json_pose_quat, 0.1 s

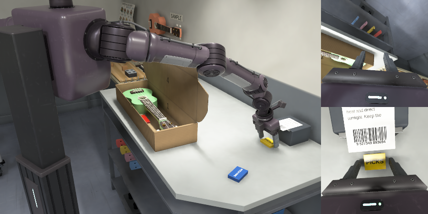R 622 -530 21, 28 -14 -95, -46 -89 0, 79. L 348 361 174, 47 0 -88, -1 100 0, 50. Base. Camera -515 -849 683, 71 57 -41, 62 -79 -2
{"right": {"position": [0.622, -0.530, 0.021], "rotation": [0.038, 0.960, -0.233, 0.153], "gripper": 0.079}, "left": {"position": [0.348, 0.361, 0.174], "rotation": [0.240, -0.003, 0.971, 0.001], "gripper": 0.050}, "base": [0.000, 0.000, 0.000]}

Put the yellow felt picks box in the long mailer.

{"right": {"position": [0.623, -0.530, 0.017], "rotation": [0.038, 0.959, -0.233, 0.153]}, "left": {"position": [0.347, 0.362, 0.174], "rotation": [0.241, -0.003, 0.971, 0.000]}}
